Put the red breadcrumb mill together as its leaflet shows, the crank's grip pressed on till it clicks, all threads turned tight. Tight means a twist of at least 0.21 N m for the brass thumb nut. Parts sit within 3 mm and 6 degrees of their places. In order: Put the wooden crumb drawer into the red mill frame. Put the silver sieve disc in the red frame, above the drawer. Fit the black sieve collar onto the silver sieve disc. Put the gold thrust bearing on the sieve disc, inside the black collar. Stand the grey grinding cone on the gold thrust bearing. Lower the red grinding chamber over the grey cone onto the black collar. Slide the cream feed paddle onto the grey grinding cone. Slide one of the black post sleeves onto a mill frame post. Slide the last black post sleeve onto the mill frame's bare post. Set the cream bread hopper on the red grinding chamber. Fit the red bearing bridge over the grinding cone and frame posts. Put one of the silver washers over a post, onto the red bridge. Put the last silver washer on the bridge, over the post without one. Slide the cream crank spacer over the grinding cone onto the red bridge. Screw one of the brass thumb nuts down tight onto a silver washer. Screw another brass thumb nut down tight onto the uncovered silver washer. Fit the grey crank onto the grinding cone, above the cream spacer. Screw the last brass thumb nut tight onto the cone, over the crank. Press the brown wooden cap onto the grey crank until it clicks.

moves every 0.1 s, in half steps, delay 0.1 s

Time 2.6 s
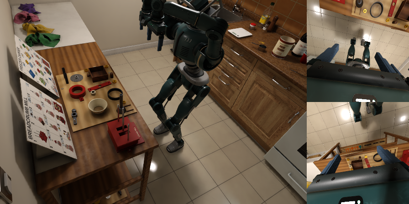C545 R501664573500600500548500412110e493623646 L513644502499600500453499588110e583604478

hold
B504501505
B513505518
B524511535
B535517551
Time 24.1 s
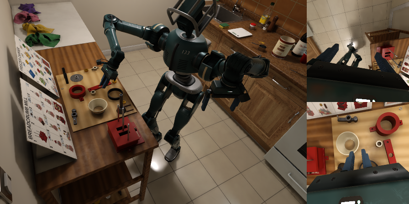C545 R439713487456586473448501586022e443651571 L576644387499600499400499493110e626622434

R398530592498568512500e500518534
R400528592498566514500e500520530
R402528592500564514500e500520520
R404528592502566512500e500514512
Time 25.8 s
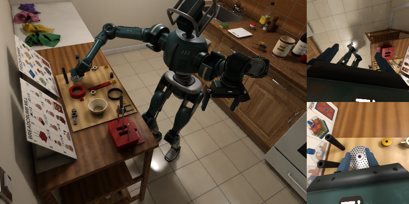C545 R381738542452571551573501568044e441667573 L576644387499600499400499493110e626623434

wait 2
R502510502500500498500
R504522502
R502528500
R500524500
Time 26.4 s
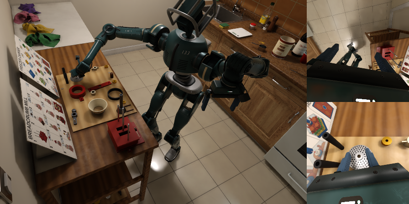C545 R382741542452572551573501568044e441668572 L576644387499600499400499493110e626623434

R500514500
hold
hold
R500500500500500500460
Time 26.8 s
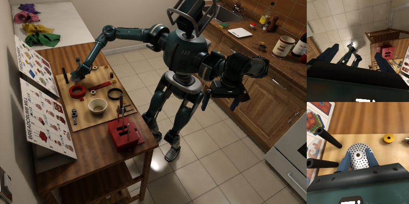C545 R382744542452572551573501568044e441669571 L576644387499600499400499493110e626623434

R500500500500500500460
R500500500500500500461
hold
hold
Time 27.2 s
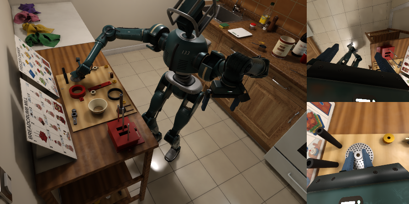C545 R382744542452572551573501568024e441669571 L576644387499600499400499493110e626623434

hold
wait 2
R500486500
R502470496
R514450480500496500500
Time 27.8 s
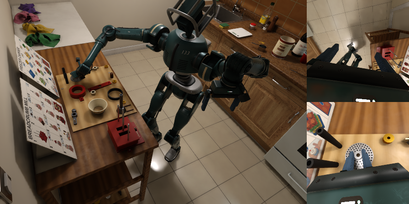C545 R382743542452572551573501568023e441669571 L576644387500600499400499493110e626623434

R530440462500490498500
R546440436500482500500
R562448416500474500500
R570454404502472500500e502470470
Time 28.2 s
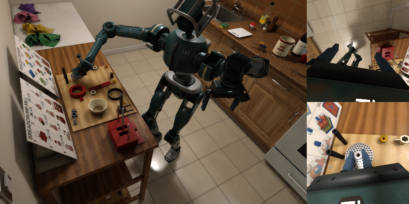C545 R388731534449572547568501573023e441664573 L576644387500600499400499493110e626623434

R570454406502472500500e502472460
R572454404500472500500e504474458
R572454404500472500500e506476454
R572454404500472500500e510472444
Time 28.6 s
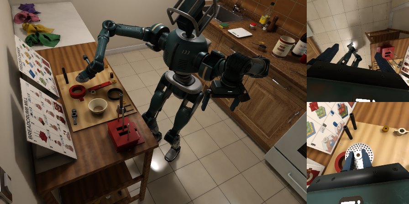C545 R403721514439571535550501586023e442658565 L576644387500600499400499493110e626622434

R572454404500472500500
R572454406500472500500
R572454404500470500500
R572454404500470500500
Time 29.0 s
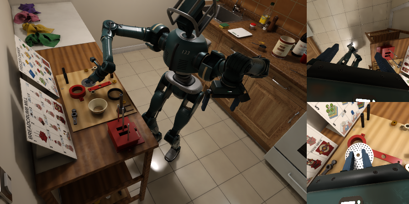C545 R419711493433571522531500595023e445653553 L576644387500600499400499493110e626622434

R572454404500472500500
R574454404500472500500e534472434
R574454404500472500500e538472436
R574454404498470500500e540476438
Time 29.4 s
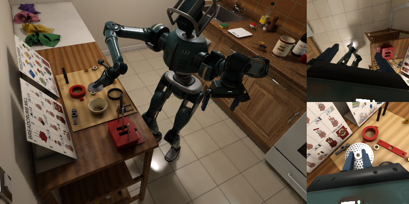C545 R435701473430571507510500599023e451648539 L576644387500600499400499493110e626622434

R574454404498470500500
R574454404500472500500
R574452404500472500500
R576452404498470500500
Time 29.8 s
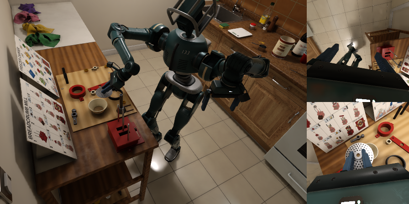C545 R451692452430571492489500599023e460643525 L576644387500600499400499493110e626622434

R576452406498470502500
R574454406498472502500
R574456406498472500500
R566472416500474500500
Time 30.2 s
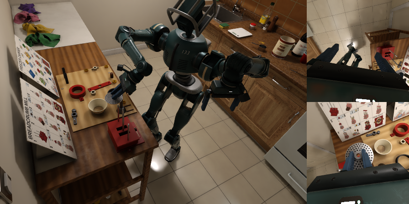C545 R467681432433571477468500595023e473641513 L576644387500600499400499493110e626622434

R552492434500478500500
R530514462
R508524488498496500500
R500518498
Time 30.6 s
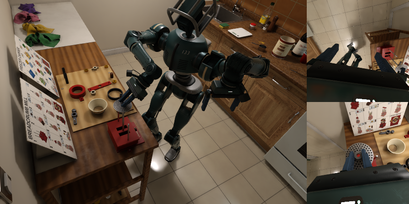C545 R479679418437571468454500589023e485642505 L576644387499600499400499493110e626622434

R498506502
hold
hold
hold
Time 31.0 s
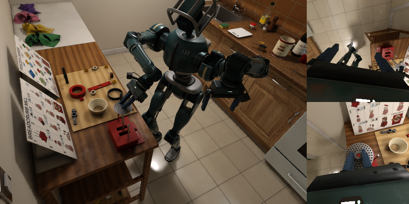C545 R479682418438571467454501589023e484643505 L576644387499600499400499493110e626622434

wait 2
R500502502
R500506504
R500516504
R500524502
R500524500
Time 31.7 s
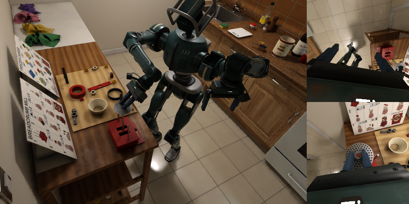C545 R479683418438571467454501589023e483644505 L576644387499600499400499493110e626622434

R500518500
R500512500
R500510500
hold
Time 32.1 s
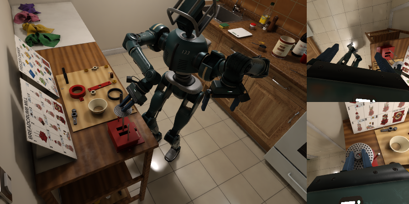C545 R479687418438571467454501589023e482646505 L576644387499600499400499493110e626622434

R500502500
hold
hold
R500514500
R500528500
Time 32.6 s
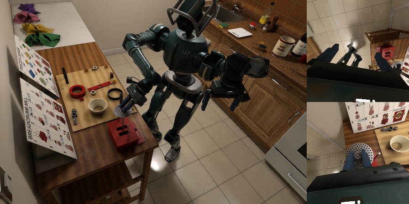C545 R479688418438571467454501589023e482646505 L576644387499600499400499493110e626622434

R500544500
R500552500
R500556502
R500556500
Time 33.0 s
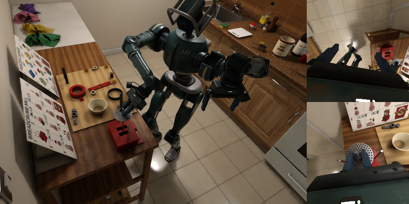C545 R479697418438571467454501589023e482650504 L576644387499600499400499493110e626622434

R500556500
R500556500
R500556502
R500556502
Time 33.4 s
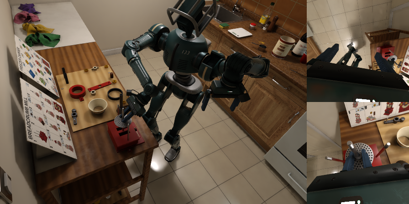C545 R479709418438571467454501589023e481657503 L576644387499600499400499493110e626622434

R500556500500498500500
R500556500e506524494
R500548500
R500538500
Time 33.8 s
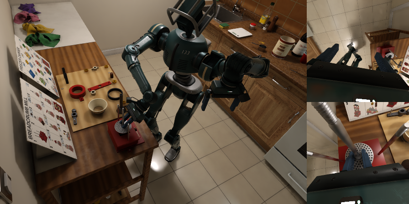C545 R479721418438571467453501588023e482663502 L576644387499600499400499493110e626622434

R500530502
R500520500
R500508500
hold
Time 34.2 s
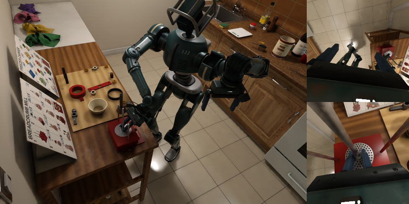C545 R478728418438571467453501588023e483666501 L576644387499600499400499493110e626622434

hold
R500504500500500500511
hold
R500502500
hold
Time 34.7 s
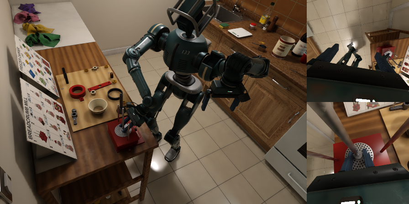C545 R478729418438571467453501588034e483667501 L576644387499600499400499493110e626622434

hold
hold
R506488504
R516474510
R528452516
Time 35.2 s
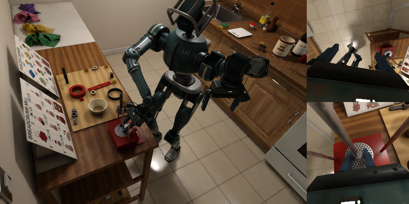C545 R479728418438571467453501588034e483666501 L576644387499600499400499493110e626622434

R534432522500502500500
R520414534500506500500
R496412552500508500500
R474438582500514500500
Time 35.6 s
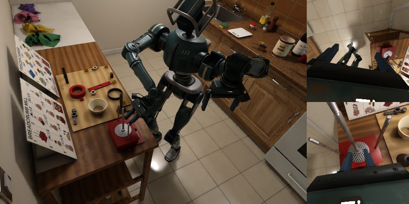C545 R485714424437571467455501589034e481657503 L576644387499600499400499493110e626622434

R460470608502520500500
R457490622502524500500
R457494624500524500518e440476564
R457496624500524498500
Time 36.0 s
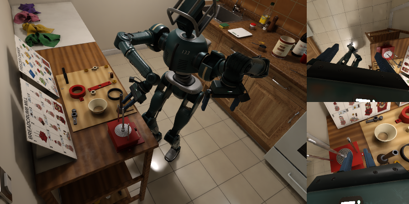C545 R478705445433570475466501594034e468649514 L576644387499600499400499493110e626622434

R457496626502526498525e450476572
R457498626502526500500e464458572
R457498626502524500520e468456578
R459502624502524500500e464476582
